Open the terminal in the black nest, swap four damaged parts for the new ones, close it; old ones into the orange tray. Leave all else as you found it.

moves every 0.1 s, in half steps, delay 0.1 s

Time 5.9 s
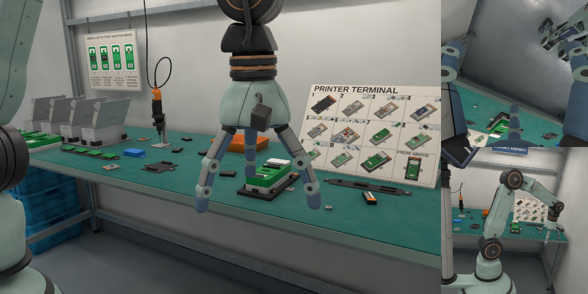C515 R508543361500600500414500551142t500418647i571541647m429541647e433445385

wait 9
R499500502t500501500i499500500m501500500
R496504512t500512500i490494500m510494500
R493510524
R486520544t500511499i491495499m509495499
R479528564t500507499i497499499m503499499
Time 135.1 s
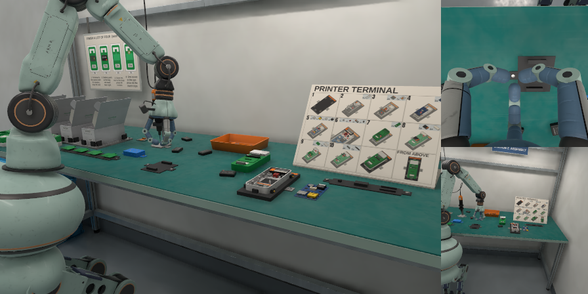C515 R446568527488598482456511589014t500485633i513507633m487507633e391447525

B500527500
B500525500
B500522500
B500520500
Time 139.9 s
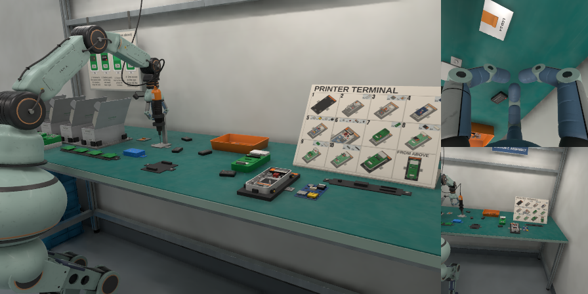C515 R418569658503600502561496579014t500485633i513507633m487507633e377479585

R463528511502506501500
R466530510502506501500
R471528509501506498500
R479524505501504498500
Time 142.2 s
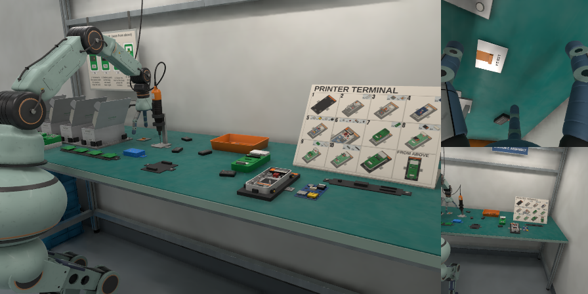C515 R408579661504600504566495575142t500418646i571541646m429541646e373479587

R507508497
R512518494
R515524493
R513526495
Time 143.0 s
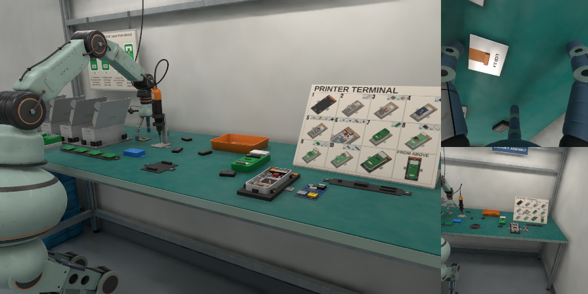C515 R411587660504600504566495575142t500418646i571541646m429541646e376483589

R520500524
R521500525
R523502523
R521502522
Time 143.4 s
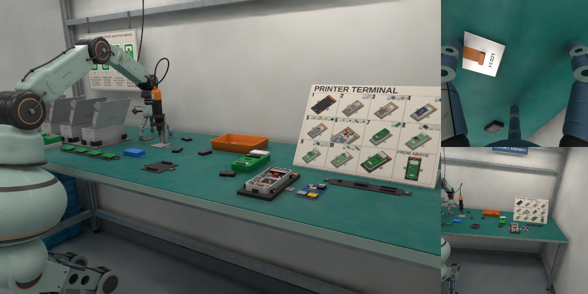C515 R415587665503600504566495575142t500417646i571541646m429541646e378489592

R520500524
R521500522
R523500523
R523500523
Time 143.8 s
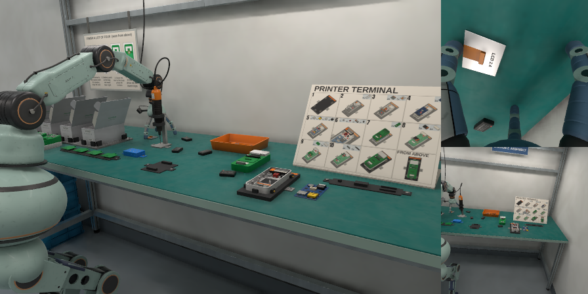C515 R420587670503600504566495575142t500417646i571541646m429541646e380497595

R519496521
R514490518
R507482507
R498474499
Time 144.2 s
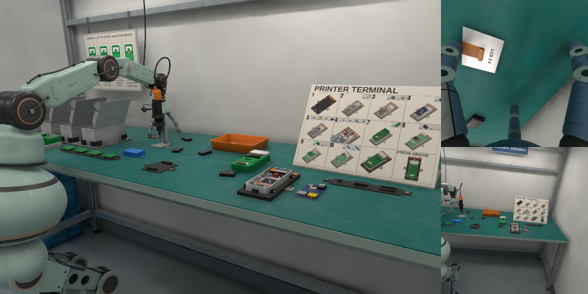C515 R424586675503600504566495575142t500417646i571541646m429541646e382506597

R495470497
R497474498
R498484499
hold
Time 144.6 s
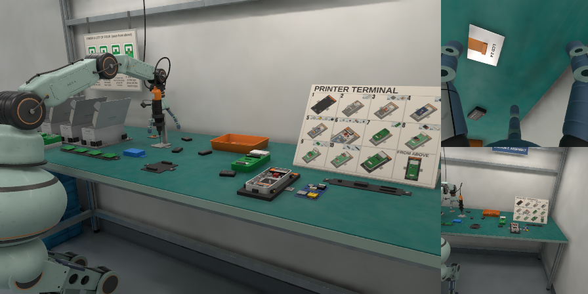C515 R424580675504600504566495575142t500417646i571541646m429541646e382503596

hold
R500492500t500506500i494497500m506496500
R500482497t500513500i489494500m511493500
R495476494500496500500t500512500i490494500m511494500
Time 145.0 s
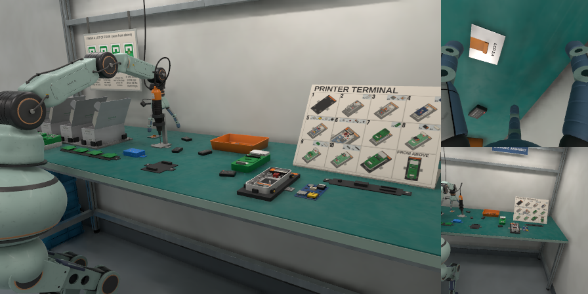C515 R424579675504600504566495575142t500419646i570541647m430541646e382502596

R490476490502494501500t500510500i490494500m510494500
R485482487503494500500t500506500i490494500m511494500
R483486483501492498500t500505500i490494500m511494500
R481492482501490498500t500505500i490494500m510494500
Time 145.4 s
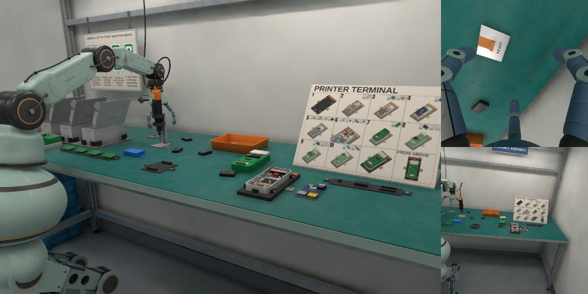C515 R422575672504600505564494577115t500433647i556533647m444532647e380495594

R481498482503490500500t500506500i490494500m510494500
R482502480503490500500t500508500i490494500m511494500
R482508480501490498500t500509500i490494499m510494498
R483514483501492498500t500509500i490494495m510494494
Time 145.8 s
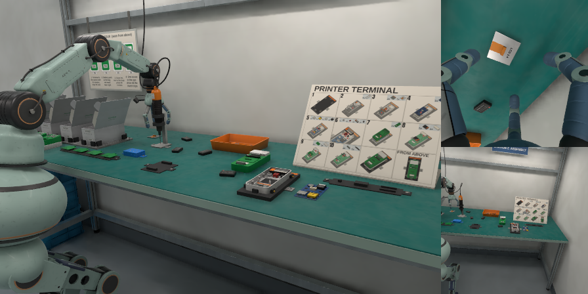C515 R417574668504600507558492581092t500440647i545526647m456525647e378486590

R485520487501494498500t500509500i490494491m510494490
R490522490501496498500t500509500i488493487m511494488
R495526494500496500500t500511495i490494490m510494491
R497526498t500512491i491495494m509495495
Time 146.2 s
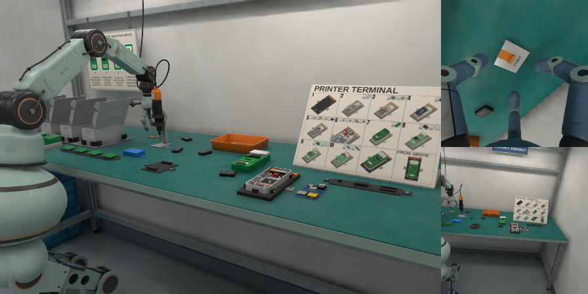C515 R414578665505599508553490584063t500452647i531518638m470517637e376482588

R498522499t500512488i491495498m509495498
R498512499t500513490i490494500m509495500
Rt500510494i496498500m504498500
Rt500507498i496497500m504498500
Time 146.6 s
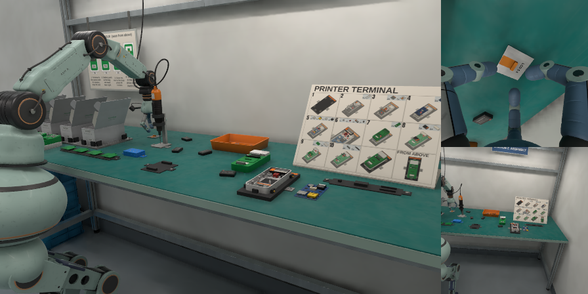C515 R414582665505600508552490585036t500467635i520512633m480511632e376483589

Rt500505500i497498500m503498500
Rt500505500
Rt500506500
Rt500503499i498499499m501499499
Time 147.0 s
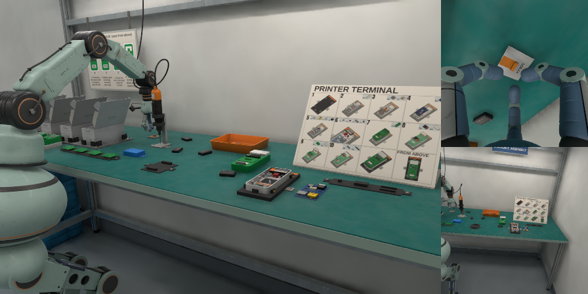C515 R414582665505600508552490585024t500475633i516509633m485509633e376483589

Rt500505500i500500499m499500500
Rt500501499i498499499m502499499
Rt500503498i496498497m505498497
Rt500501500i499500500m501500500
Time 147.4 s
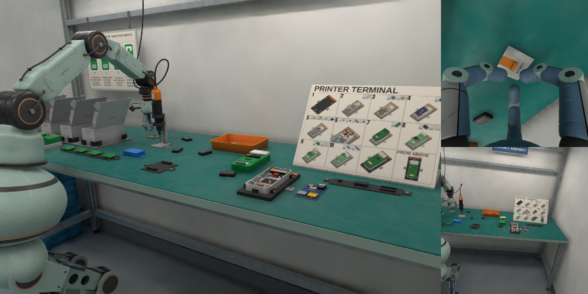C515 R414582665505600508552490585019t500481633i515508632m485508632e376483589

R500502500t500502501i502501501m498501501
R500510500
R499520502501500498500i502501501m498501501
R499528502
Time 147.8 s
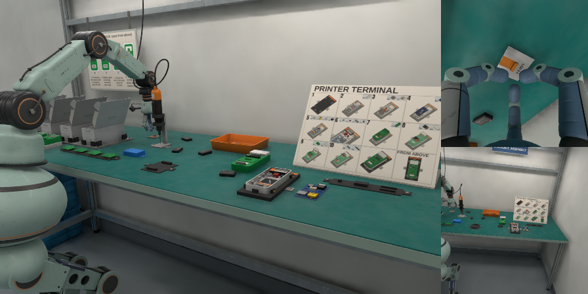C515 R414583665505600508552490585018t500482633i514508632m486508632e377484589

R500530500
R502524501
R500514500
R500510500
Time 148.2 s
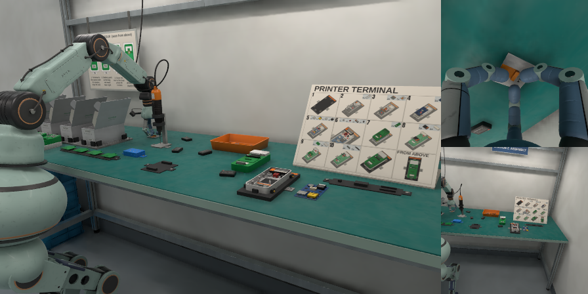C515 R414589665506599509552490585018t500483633i515508632m485509632e377486590

R500508500
hold
hold
R500504500t500505500i496498500m504498500
hold
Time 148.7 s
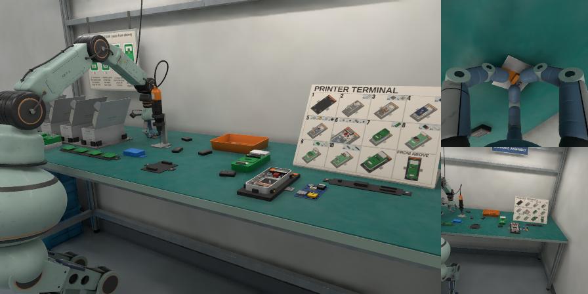C515 R414590665506599509552490585018t500483633i515508632m485509632e377487591

Rt500505500i496498500m504498500
Rt500504500i501501500m499500500
Rt500504500
Rt500504500
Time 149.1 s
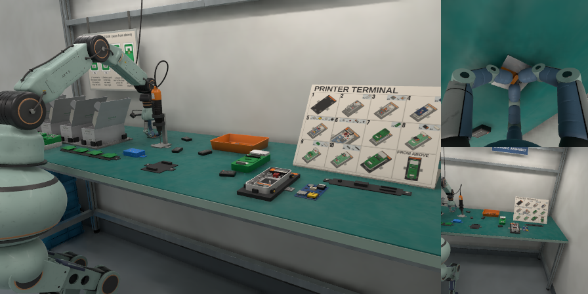C515 R414591665506599509552489585012t500489632i513507633m487507633e377487591

Rt500504500
Rt500504500
R500502500t500500499i498498499m503499499
Rt500501498i495497497m506497497
R500498500
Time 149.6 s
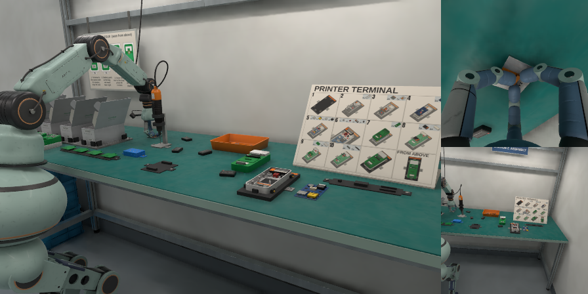C515 R414591665506599509552490585011t500493632i514508633m486508633e377487591

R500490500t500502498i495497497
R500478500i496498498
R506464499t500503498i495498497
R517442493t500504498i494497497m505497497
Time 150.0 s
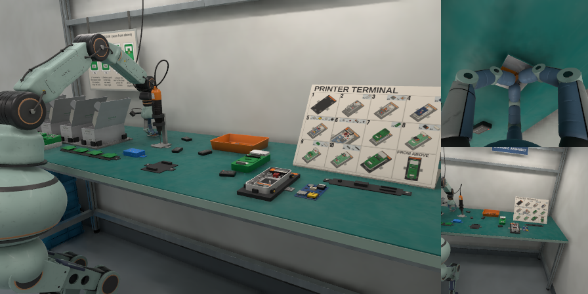C515 R414587665506599509552490585009t500492632i513507632m487507632e377486590

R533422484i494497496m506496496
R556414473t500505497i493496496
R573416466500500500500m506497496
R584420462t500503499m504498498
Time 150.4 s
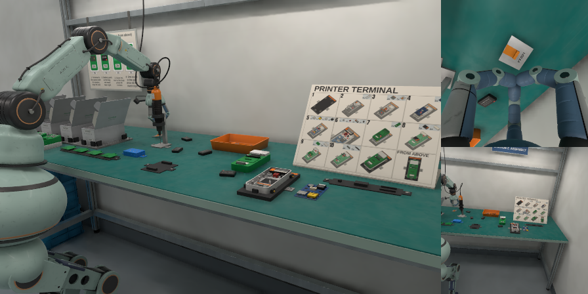C515 R423571661506599509552489585001t500495630i509505629m491505630e378480585

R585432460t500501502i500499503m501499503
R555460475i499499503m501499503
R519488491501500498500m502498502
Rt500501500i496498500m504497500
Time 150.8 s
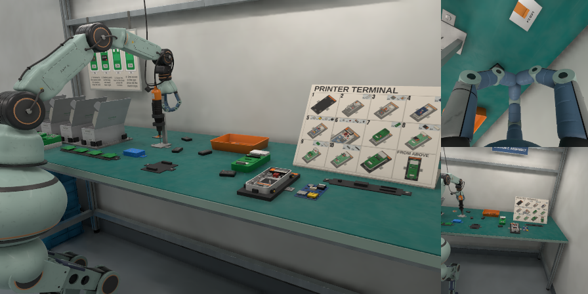C515 R438559654505599509552489585001t500495633i509505633m491505633e384478580

Ri496497500m505497500
Ri495497499m505497499
R497502500i500499499m501499498
R489508505t500498499i502501499m498501498
R476518513t500492499i506503499m494503498
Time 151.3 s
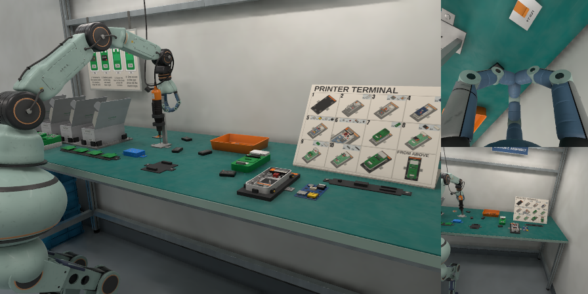C515 R437559654506599510552488585000t500494634i507504634m493504635e384477579

R459530520t500489499i507504499m493504499
R443542525499500502500
R428554532
R427560534
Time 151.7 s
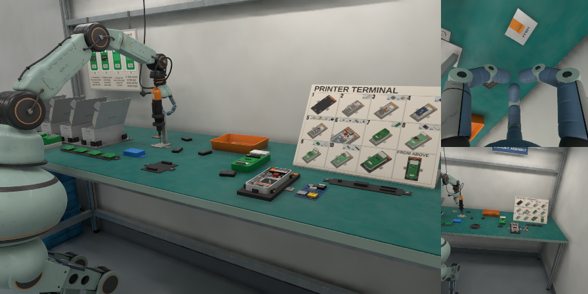C515 R429565658506599509552489585015t500484633i514508633m486507633e381478582

R439560530
R456556520
R475544511
R489528505
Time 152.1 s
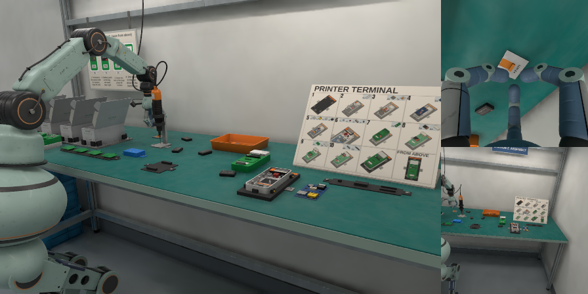C515 R415578664506599509552490585019t500483633i515509633m485508633e376481587

R497514500
hold
hold
R510506497
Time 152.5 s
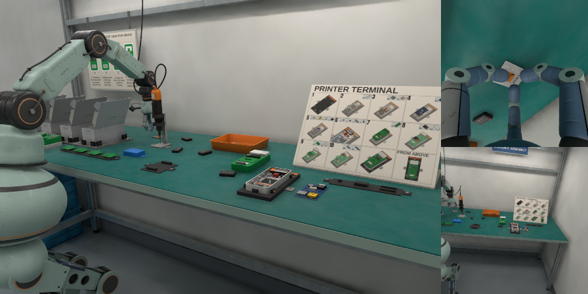C515 R414582665506599509552489585019t500483633i515509633m485508633e376483588

R521514495499502502500
R529524494
R529532494500502500500
R518526496
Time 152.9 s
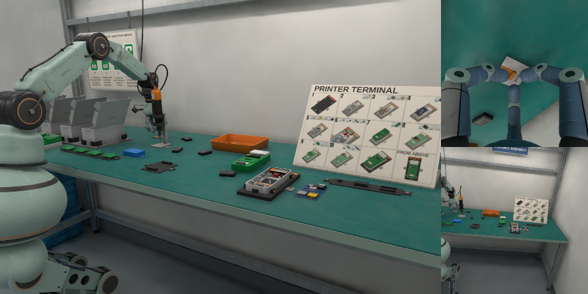C515 R418585664505600508553490584019t500483633i515509633m485508633e379485589

R506516499
R500512500
R500510500
hold
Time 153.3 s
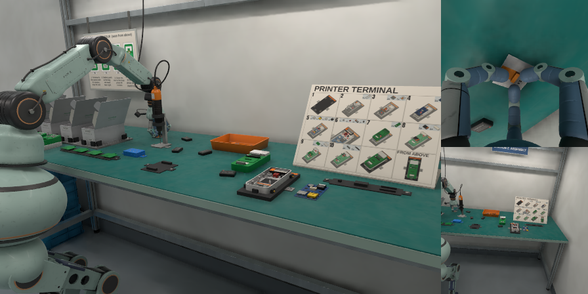C515 R420590663505599509554490584019t500483633i515509633m485508633e380488590

hold
hold
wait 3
R500502500t500505500i496498500m505498500
R500504500
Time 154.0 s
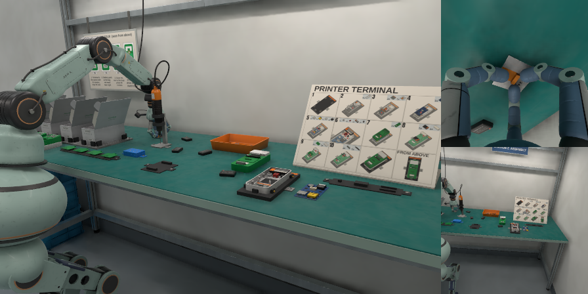C515 R420590663505599509554490584019t500483633i515509633m485508633e380488590

Rt500505500i496498500m502499500
Rt500504500i500500499m500500499
Rt500504500i500501499
Rt500504500
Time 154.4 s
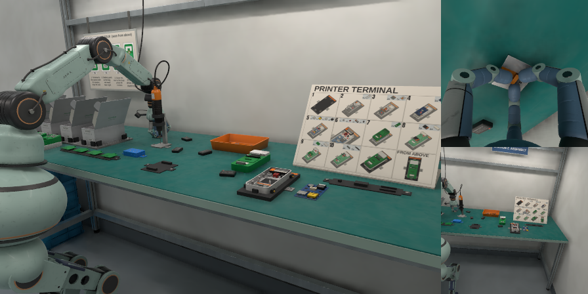C515 R420590663505599509554490584012t500488633i514507633m486508633e380488590

Rt500504500
Rt500505500
Rt500500499i498499499m503499499
Rt500501498i495497497m505497497
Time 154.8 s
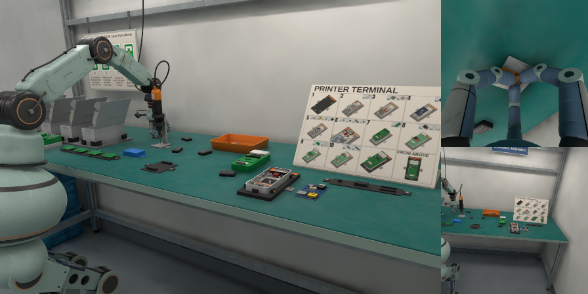C515 R420591663505599509554490584010t500494633i514509632m486508633e380488590

R500498500
R500492500
R500482500
R500468500t500502498
R500450500
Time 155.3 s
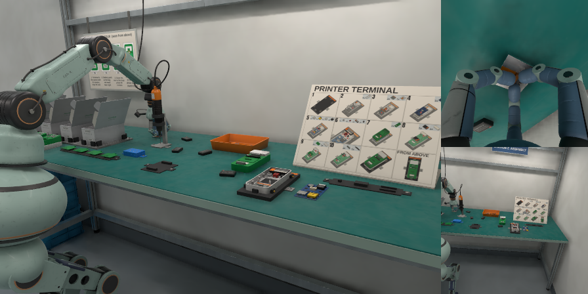C515 R420589663505599509554490584009t500492632i513507632m487507632e380487589

R500440500
R500446503
R499464502
R500482500
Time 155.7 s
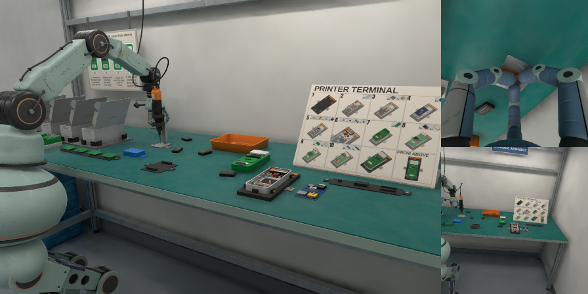C515 R420577663505599509554490584009t500492632i513507632m487507632e379483587

R500496500500502500500
hold
hold
hold
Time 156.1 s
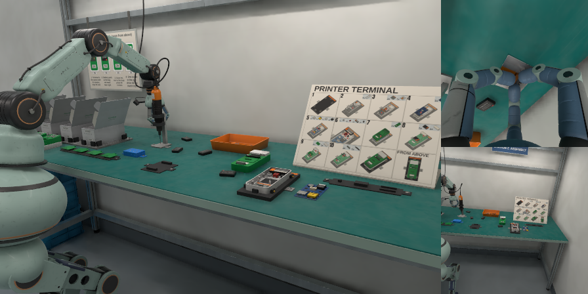C515 R420575663505599509554490583009t500492632i513507632m487507632e378482586

R508492496
R516484492
R526472487
R538462481
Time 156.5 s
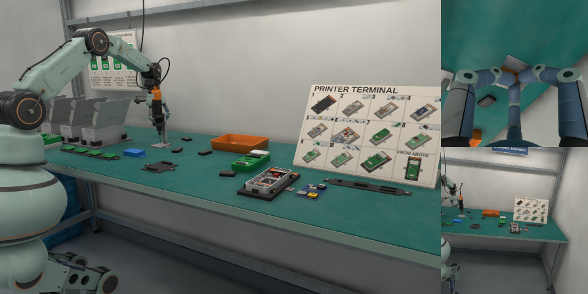C515 R422573662505599509554490583009t500492632i513507632m487507632e379481586

R547450475
R553442471
R556438469
R559440469
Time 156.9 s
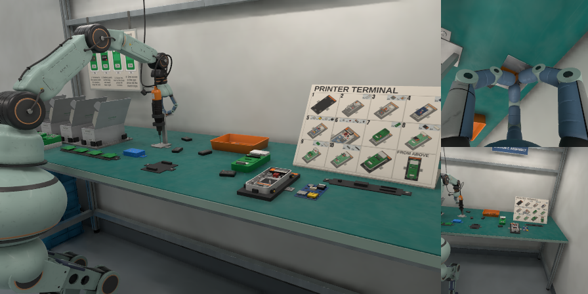C515 R433561657505599509554490583009t500492632i513507632m487507632e382479582

R560440467501500498500
R559442466
R558446460
R560454454
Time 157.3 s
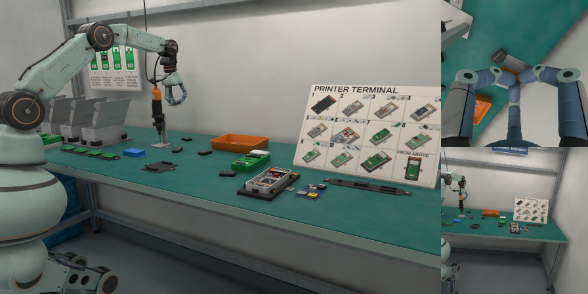C515 R446548649506599510554489583009t500492632i513507632m487507632e387477577

R562462448
R562470441t500503499m505496497
R558484433t500503498i495497497m505496496
R555494429t500504498i494496497m506496496
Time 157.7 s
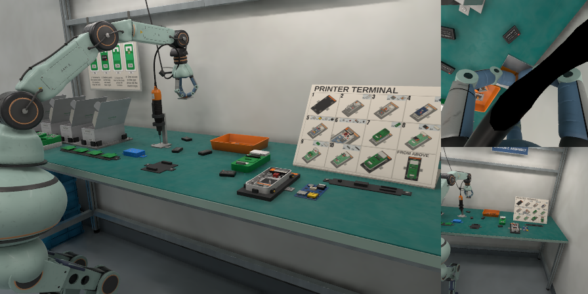C515 R460540637506599510554489583009t500492632i513507632m487507632e392478572

R549506427501502498500
R546516425t500502498i496498497m504497497
R540524423t500503498
R537528421
